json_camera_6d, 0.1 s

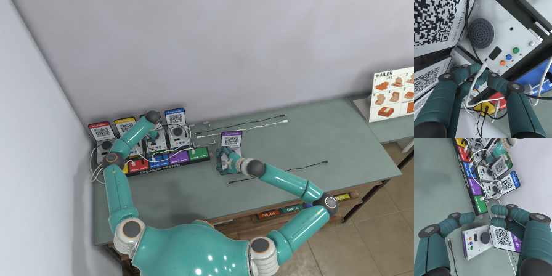R 49 97 1350, -63 -11 77, 9 -99 -7, 25, tips 0 -21 129, 12 20 131, -12 20 131. L -325 5 1598, -27 44 86, 68 72 -15, 0, tips 0 5 145, 12 -11 147, -12 -2 144. Base. Camera 1388, -1 -59 -80
{"right": {"position": [0.049, 0.097, 1.350], "rotation": [-0.774, -0.027, -0.632, 0.091, -0.993, -0.069], "gripper": 0.025, "thumb": [0.000, -0.021, 0.129], "index": [0.012, 0.020, 0.131], "middle": [-0.012, 0.020, 0.131]}, "left": {"position": [-0.325, 0.005, 1.598], "rotation": [0.680, -0.542, 0.494, 0.680, 0.718, -0.150], "gripper": 0.000, "thumb": [0.000, 0.005, 0.145], "index": [0.012, -0.011, 0.147], "middle": [-0.012, -0.002, 0.144]}, "base": [0.000, 0.000, 0.000]}

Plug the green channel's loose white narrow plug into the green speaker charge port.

{"right": {"position": [0.049, 0.097, 1.350], "rotation": [-0.774, -0.028, -0.633, 0.091, -0.994, -0.068], "gripper": 0.025, "thumb": [0.000, -0.021, 0.129], "index": [0.012, 0.020, 0.131], "middle": [-0.012, 0.021, 0.131]}, "left": {"position": [-0.319, 0.004, 1.596], "rotation": [0.664, -0.524, 0.533, 0.680, 0.720, -0.140], "gripper": 0.000, "thumb": [0.000, -0.007, 0.139], "index": [0.012, 0.004, 0.141], "middle": [-0.012, 0.003, 0.142]}, "base": [0.000, 0.000, 0.000]}
